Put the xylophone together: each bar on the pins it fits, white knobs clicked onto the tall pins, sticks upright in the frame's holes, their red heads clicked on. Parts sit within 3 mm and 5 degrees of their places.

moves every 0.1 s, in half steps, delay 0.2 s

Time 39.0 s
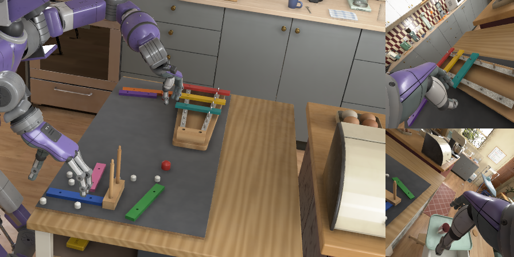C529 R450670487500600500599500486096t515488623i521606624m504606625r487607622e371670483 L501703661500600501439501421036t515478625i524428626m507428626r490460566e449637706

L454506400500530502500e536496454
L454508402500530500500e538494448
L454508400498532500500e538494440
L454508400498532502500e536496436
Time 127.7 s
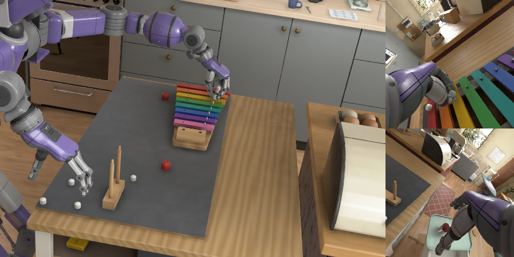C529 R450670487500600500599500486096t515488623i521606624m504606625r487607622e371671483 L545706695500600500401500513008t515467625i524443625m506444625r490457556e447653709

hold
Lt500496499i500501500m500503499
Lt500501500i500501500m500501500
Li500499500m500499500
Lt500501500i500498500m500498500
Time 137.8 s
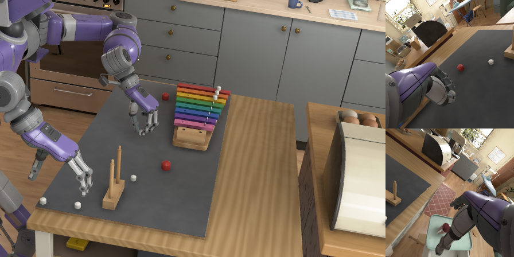C529 R450670487500600500599500486096t515488623i521606624m504606625r487607622e371671483 L488704616500600500406500534008t516466624i524443626m506443625r490458556e455654700

L566496584e458490546
L564496582e462494538
L566496582e468494530
L568496586
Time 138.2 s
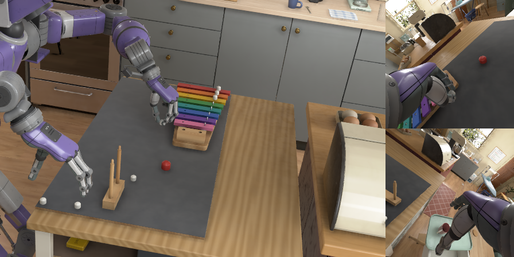C529 R450669487500600500599500486096t515488623i521606624m504606625r487607622e371671483 L505703637499600500406500534008t516466624i524443626m506443625r490458556e445652711

L566496584
L566496584
L564498582
L566498584
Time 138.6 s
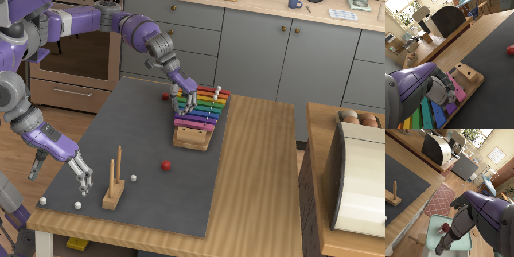C529 R450670487500600500599500486096t515488623i521606624m504606625r487607622e371671483 L518702653499600500406499534008t516466624i524443626m506443625r490458556e441652714

L566496584500500498500
L564496582e516496488
L566496584e522494482
L558496574
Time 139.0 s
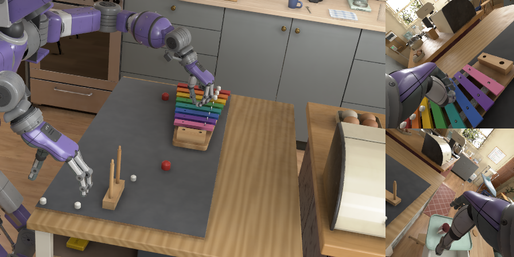C529 R450669487500600500599500486096t515488623i521606624m504606625r487607622e371671483 L534701674500600499406500534008t516466624i524443626m506443625r490458556e443652713

L550500564
L530506538
L510512512
hold
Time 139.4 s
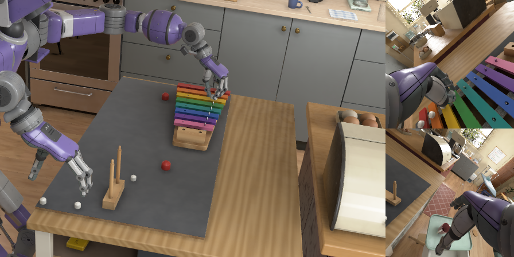C529 R450670487500600500599500486096t515488623i521606624m504606625r487607622e371671483 L542701685500600499406500534008t516466624i524443626m506443625r490458556e448652708

hold
L500500500
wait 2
L500506500
L500510498
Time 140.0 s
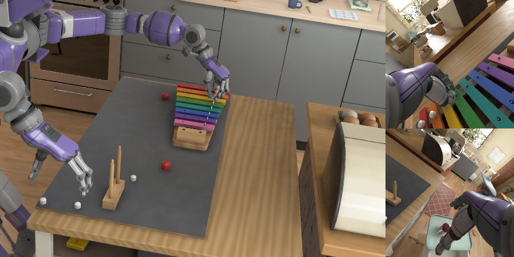C529 R450670487500600500599500486096t515488623i521606624m504606625r487607622e371671483 L542703685500600500406500534008t516466624i524443626m506443625r490458556e448653708

L500516498
L500520498
L500514500
hold
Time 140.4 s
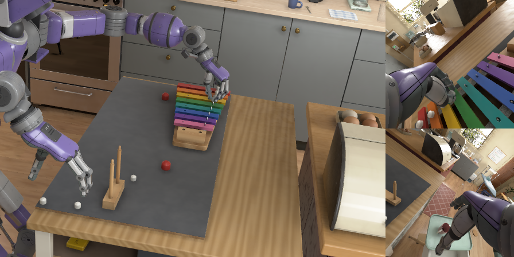C529 R450670487500600500599500486096t515488623i521606624m504606625r487607622e371671483 L542705685500600500406500534008t516466624i524443626m506443625r490458556e448654708

hold
Lt500492498i499505498m500504499r500499499
Lt500497499i500502499m500501499r500499500
Lt500501500i500499500m500499500r500501500
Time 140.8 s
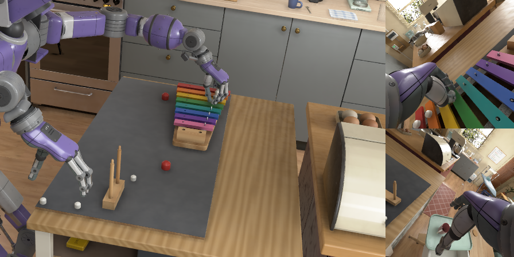C529 R450670487500600500599500486096t515488623i521606624m504606625r487607622e371671483 L542706685500600500406500534008t516466624i524443626m506443625r490458556e448654708

Lt500501500i500498500m500499500r500501501
Lt500501500i500498500m500498500
Lt500502500i500498500m500497500
Lt500502500i500498500
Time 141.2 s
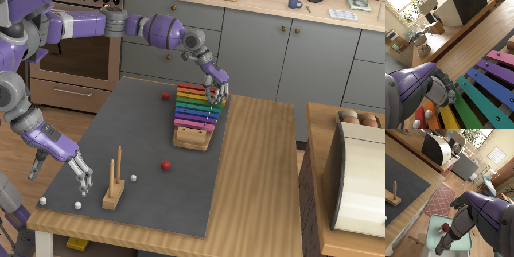C529 R450670487500600500599500486096t515488623i521606624m504606625r487607622e371671483 L542706685500600500406500534012t515468624i524442626m506441625r490458557e448654708

Li500497500m500498500r500500501
Lt500499500i500497500r500501505
L500494500t500499500m500499500r500502506
L500490500t500497500i500504500m500503500r500501508
